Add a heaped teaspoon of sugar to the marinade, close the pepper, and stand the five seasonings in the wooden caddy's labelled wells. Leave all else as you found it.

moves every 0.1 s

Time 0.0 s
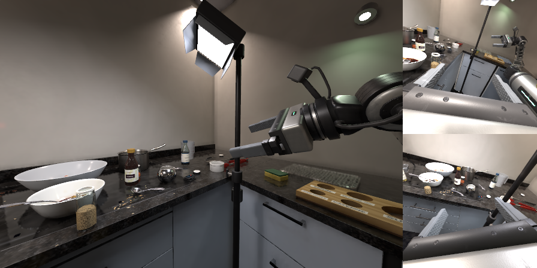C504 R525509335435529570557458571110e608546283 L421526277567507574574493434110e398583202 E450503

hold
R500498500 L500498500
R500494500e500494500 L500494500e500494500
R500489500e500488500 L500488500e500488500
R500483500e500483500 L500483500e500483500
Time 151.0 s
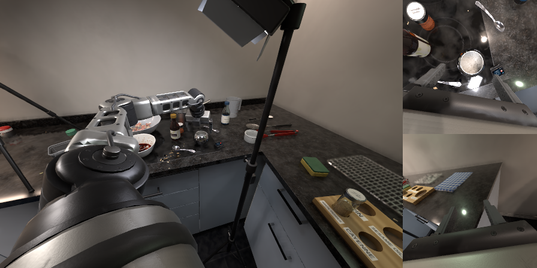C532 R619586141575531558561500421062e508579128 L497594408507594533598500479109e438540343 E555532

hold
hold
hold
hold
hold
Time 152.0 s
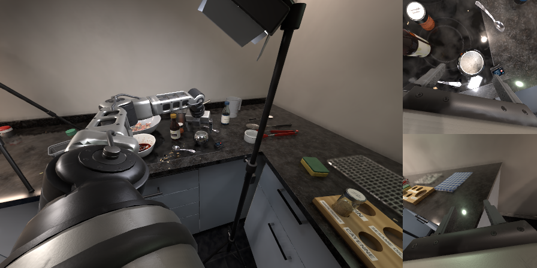C532 R619586141575531558561500421062e508579128 L497594408507594533598500479109e438540343 E555532

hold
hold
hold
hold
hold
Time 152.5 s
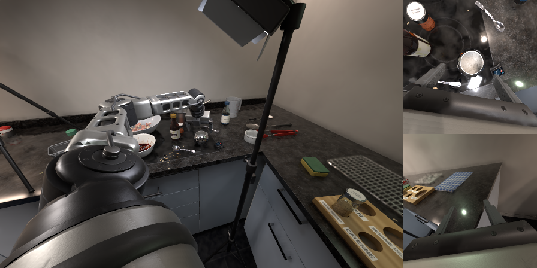C532 R619586141575531558561500421062e508579128 L497594408507594533598500479109e438540343 E555532

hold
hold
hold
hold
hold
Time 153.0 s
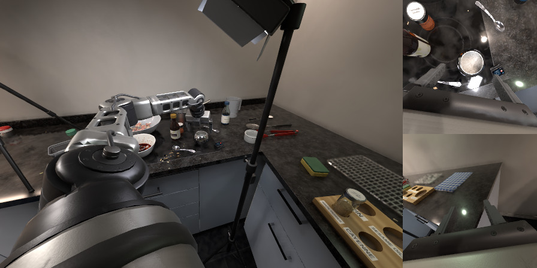C532 R619586141575531558561500421062e508579128 L497594408507594533598500479109e438540343 E555532

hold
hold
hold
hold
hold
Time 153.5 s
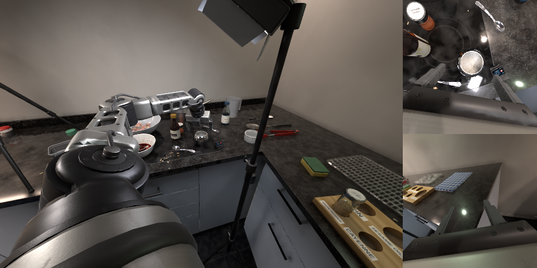C532 R619586141575531558561500421062e508579128 L497594408507594533598500479109e438540343 E555532

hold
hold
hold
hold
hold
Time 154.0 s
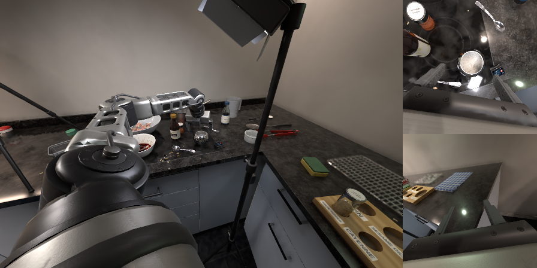C532 R619586141575531558561500421062e508579128 L497594408507594533598500479109e438540343 E555532

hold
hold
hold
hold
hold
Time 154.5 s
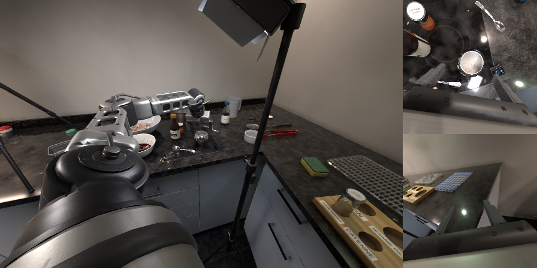C532 R619586141575531558561500421062e508579128 L497594408507594533598500479109e438540343 E555532

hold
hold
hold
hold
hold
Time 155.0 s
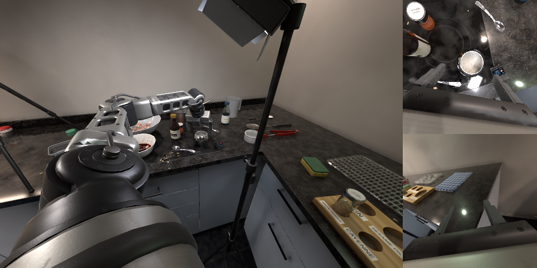C532 R619586141575531558561500421062e508579128 L497594408507594533598500479109e438540343 E555532

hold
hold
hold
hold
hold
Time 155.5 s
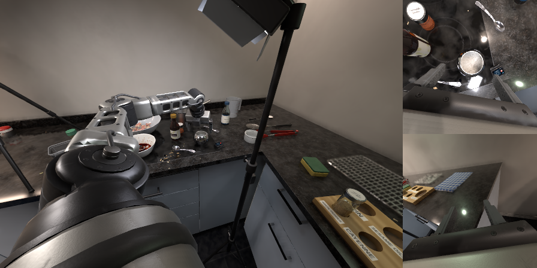C532 R619586141575531558561500421062e508579128 L497594408507594533598500479109e438540343 E555532

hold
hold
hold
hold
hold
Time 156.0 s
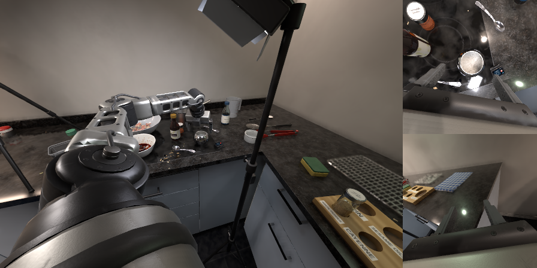C532 R619586141575531558561500421062e508579128 L497594408507594533598500479109e438540343 E555532

L500507502
L501514505
L502521507
L503524508
L503525508
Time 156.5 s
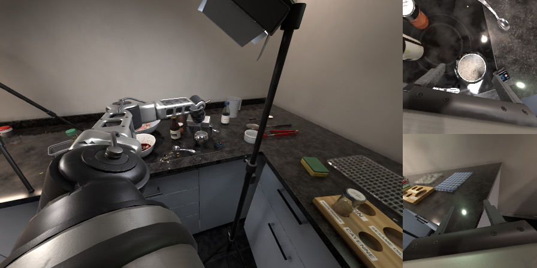C532 R619586141575531558561500421062e508579128 L498603411507594533598500479109e441543344 E555532

L502524508
L502521506
L502516505
L501509503
hold
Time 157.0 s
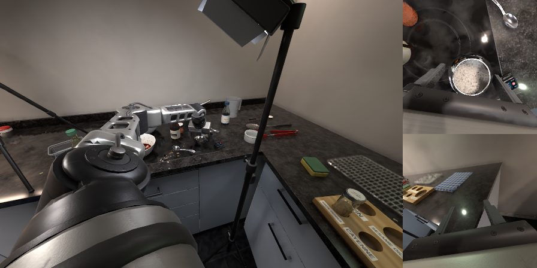C532 R619586141575531558561500421062e508579128 L499612414507594533598500479109e445547345 E555532

hold
L500499500501500500496
hold
L500500500500500500496
hold
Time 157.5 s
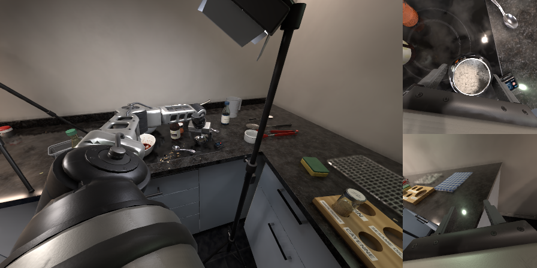C532 R619586141575531558561500421062e508579128 L499612414507594534598500479101e445547345 E555532

L500500500500500500496
hold
L500500500500500500496
hold
L500500500500500500496
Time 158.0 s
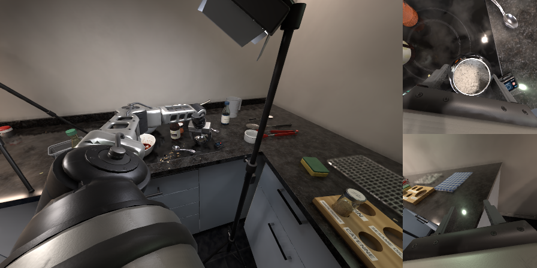C532 R619586141575531558561500421062e508579128 L499612414507594534598500479091e445547345 E555532

hold
L500500500500500500496
hold
L500499500
L499493498
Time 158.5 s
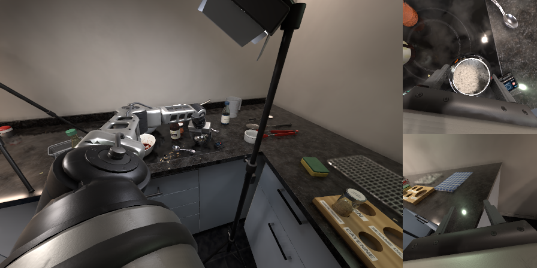C532 R619586141575531558561500421062e508579128 L499612414507594534598500479091e445547345 E555532

L499485495
L499476492
L498471490
L498470487
L499472483
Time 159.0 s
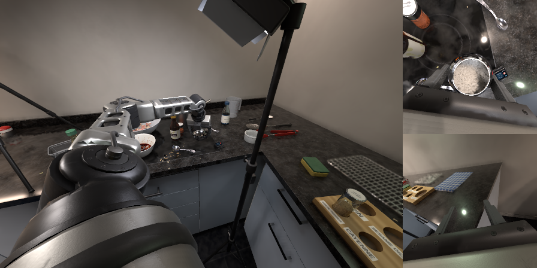C532 R619586141575531558561500421062e508579128 L498598408507594534598500479091e440542343 E555532

L501475476500501500500
L503477468500502500500
L505480459500502500500
L506482452499503500500
L507484449499503500500
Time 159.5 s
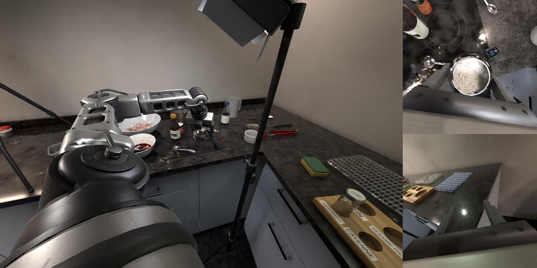C532 R619586141575531558561500421062e508579128 L500588388508594533597500475091e431536339 E555532

L507484448500503500500
L509484449500504499500
L512485449499506499500
L515486449499507500500
L519487450500509500500
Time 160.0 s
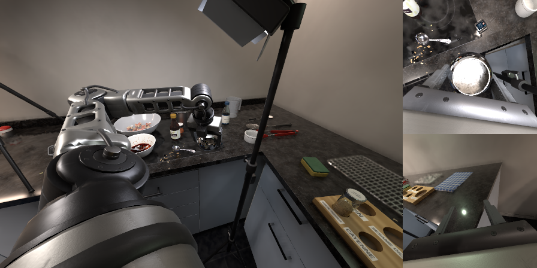C532 R619586141575531558561500421062e508579128 L506580361512594533594500466091e427533337 E555532

L523488452500511500500
L527489453499512500500
L531490454499514500500e536514519
L534491457500516500500e542513519
L536492460500517500500
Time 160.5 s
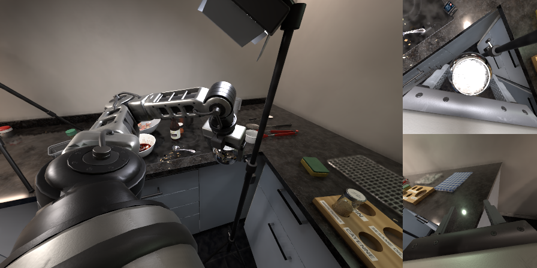C532 R619587141575531558561500421062e508579128 L521575336519594529582500443091e442539345 E555532

L538494461500518500500
L539494463500519500500
L538495465499519500500
L538495466499518499500e549500501
L538495466500518499500e548493498
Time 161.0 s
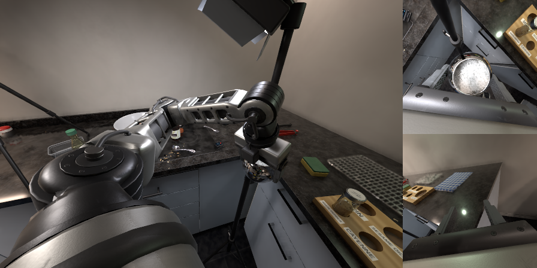C532 R619586141575531558561500421062e508578128 L542572317528594520558500419091e471544349 E555532

L538494466500518499500e547493495
L538494466500518500500
L538495466500519500500
L539496466500519499500
L540498466500518499500
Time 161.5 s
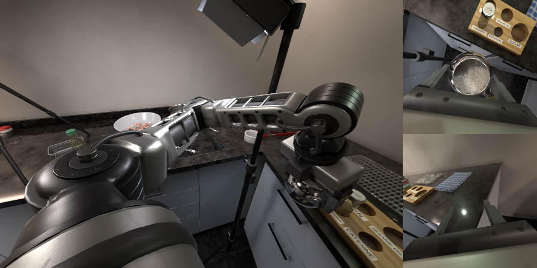C532 R619586141575531558561500421062e508579128 L563570299533594510527500404091e496542344 E555532

L541500466500518500500
L543503467500517500500
L544506469499516499500
L544511472499515499500
L545514474500514499500
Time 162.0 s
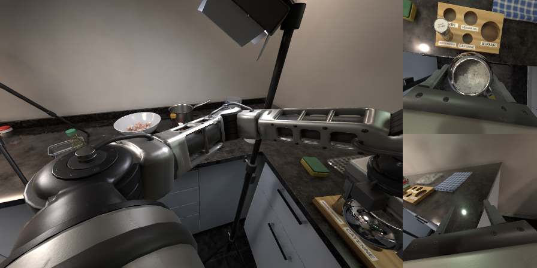C532 R619586141575531558561500421062e508579128 L586574282534594499497500400091e516543332 E555532

L545518476500512499500
L544521479500510499500
L544524482500509499500
L543526484499508499500
L543528486499507499500
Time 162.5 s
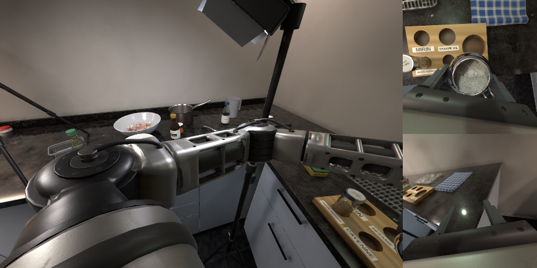C532 R619586141575531558561500421062e508579128 L610586271533594492479500402091e531546315 E555532

L542530488500506499500
L538528490500505499500
L533524491500504500500
L524518494500503500500
L516511497
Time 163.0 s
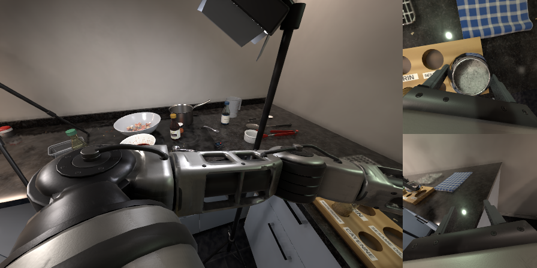C532 R619587141575531558561500421062e508579128 L627599266532594490470500405091e540548294 E555532

L508505500
hold
hold
hold
hold
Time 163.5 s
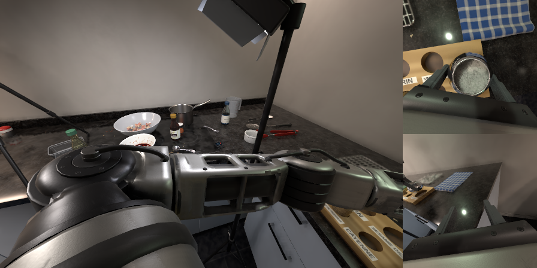C532 R619586141575531558561500421062e508579128 L628600266533594490471500404091e541548290 E555532

hold
hold
hold
hold
hold
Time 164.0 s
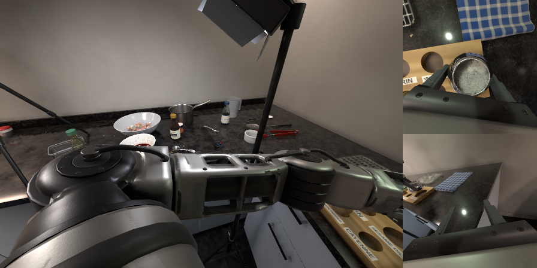C532 R619586141575531558561500421062e508579128 L628600266533594490471500404091e541548290 E555532

hold
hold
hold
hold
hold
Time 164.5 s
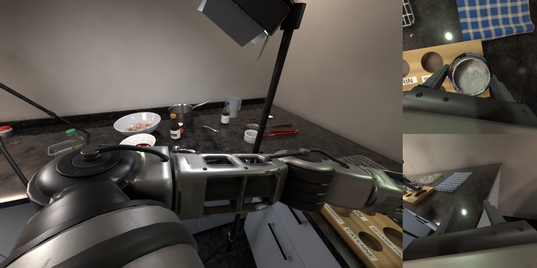C532 R619586141575531558561500421062e508579128 L628600266533594490471500404091e541548290 E555532

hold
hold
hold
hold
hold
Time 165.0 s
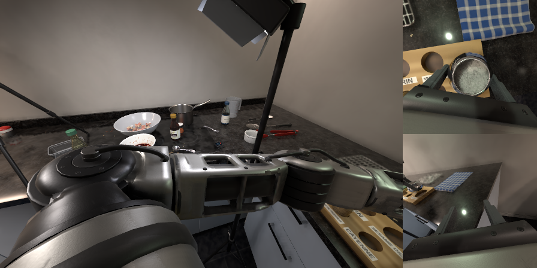C532 R619586141575531558561500421062e508579128 L628600266533594490471500404091e541548290 E555532

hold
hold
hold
L500501500
L500503500
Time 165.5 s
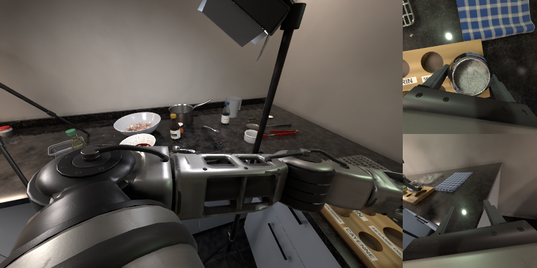C532 R619586141575531558561500421062e508579128 L628601266533594490471500404091e541548290 E555532

L500504500
L500505501
L500505501
L500505501
L500505500
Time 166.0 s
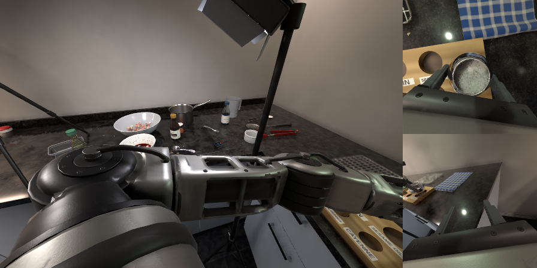C532 R619586141575531558561500421062e508579128 L628604266532594490471500404091e541549290 E555532

L500505500
L500504500
L500504500
L499505500
L499505500
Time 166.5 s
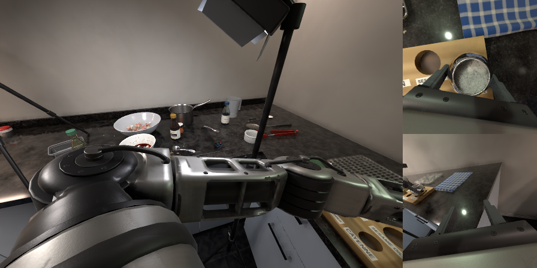C532 R619586141575531558561500421062e508579128 L628607266533594490471500404091e540551289 E555532

L500505500
L500505500
L500505500
L500505500
hold
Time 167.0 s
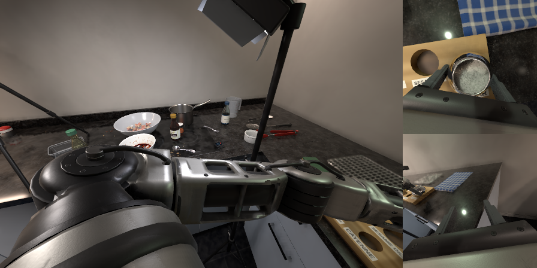C532 R619586141575531558561500421062e508579128 L628610266533594490471500404091e540552288 E555532

L500501500
hold
hold
hold
hold
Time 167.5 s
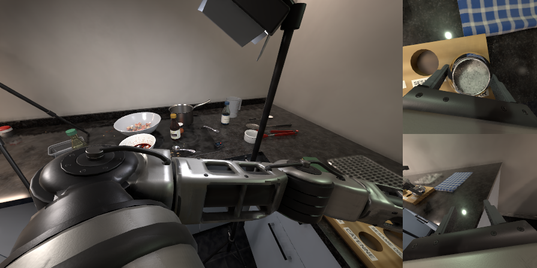C532 R619586141575531558561500421062e508579128 L628610266533594490471500404091e540552288 E555532

hold
hold
hold
hold
hold
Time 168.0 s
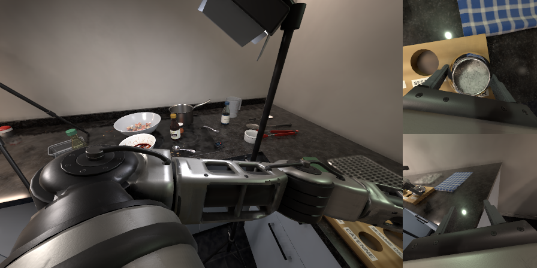C532 R619586141575531558561500421062e508579128 L628610266533594490471500404091e540552288 E555532

hold
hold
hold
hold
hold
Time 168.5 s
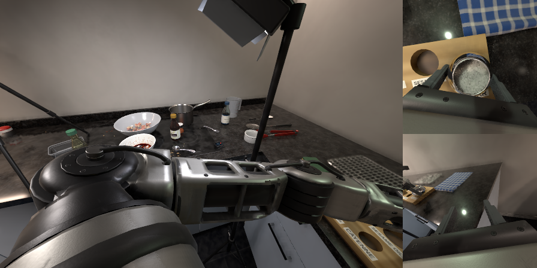C532 R619586141575531558561500421062e508579128 L628610266533594490471500404091e540552288 E555532

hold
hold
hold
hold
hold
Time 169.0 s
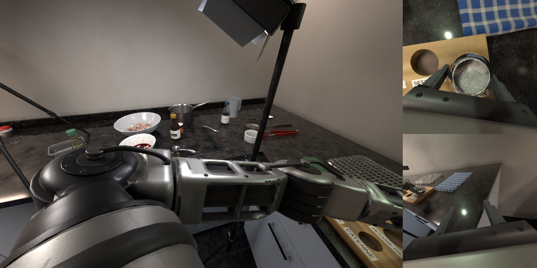C532 R619586141575531558561500421062e508579128 L628610266533594490471500404091e540552288 E555532

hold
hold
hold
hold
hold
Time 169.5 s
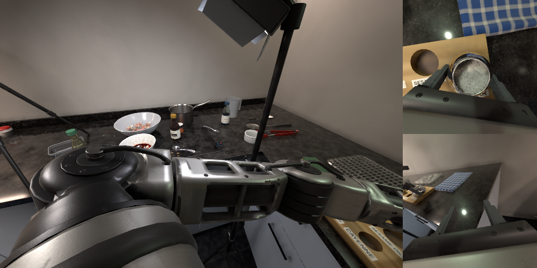C532 R619586141575531558561500421062e508579128 L628610266533594490471500404091e540552288 E555532

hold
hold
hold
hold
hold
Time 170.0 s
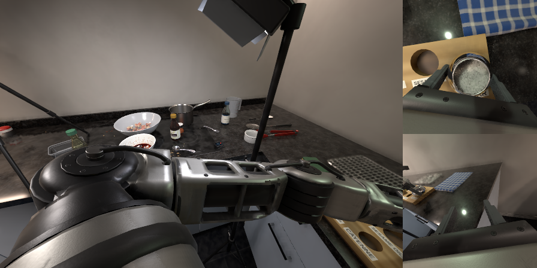C532 R619586141575531558561500421062e508579128 L628610266533594490471500404091e540552288 E555532

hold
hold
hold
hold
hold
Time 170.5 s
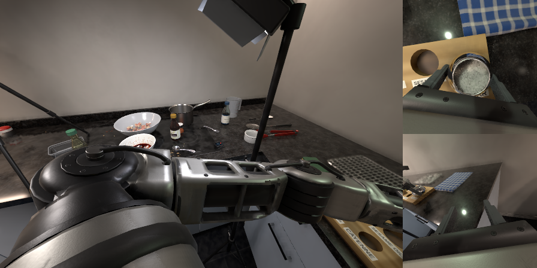C532 R619586141575531558561500421062e508579128 L628610266533594490471500404091e540552288 E555532

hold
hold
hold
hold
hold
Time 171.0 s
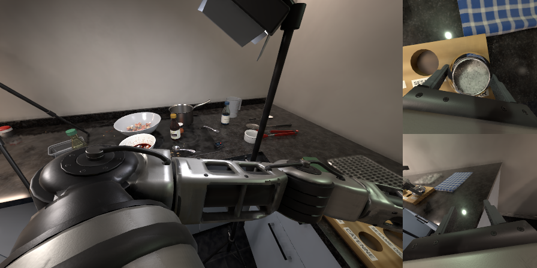C532 R619586141575531558561500421062e508579128 L628610266533594490471500404091e540552288 E555532

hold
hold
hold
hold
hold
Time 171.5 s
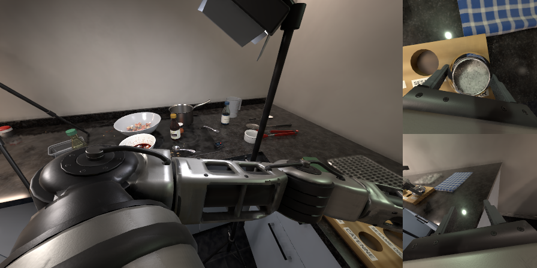C532 R619586141575531558561500421062e508579128 L628610266533594490471500404091e540552288 E555532

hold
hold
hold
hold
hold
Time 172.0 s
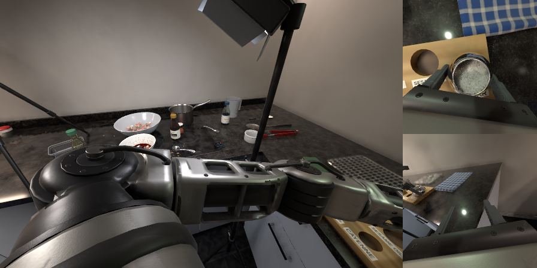C532 R619586141575531558561500421062e508579128 L628610266533594490471500404091e540552288 E555532

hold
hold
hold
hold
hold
